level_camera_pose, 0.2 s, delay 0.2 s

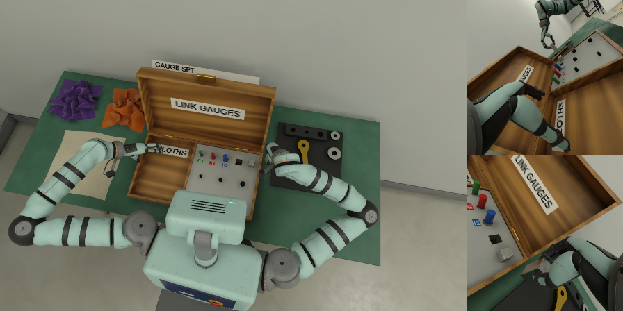R 135 964 366, 0 100 0, -16 0 99, 20, tips 13 23 104, 18 55 105, 4 56 105. L -326 980 380, 24 97 9, -90 25 -36, 81, tips 13 10 103, 18 -89 104, 3 -90 105. Base. Camera 1107, 0 93 36, 100 0 0
R534741342500600500484500599020t500500500i500500500m500500500 L418745345524597509410525464081t500500500i500500500m500500500 B500500500

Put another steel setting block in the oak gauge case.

R513741344500600499508501600005t502519494i499486495m499493497 L418745345524597509410526464081
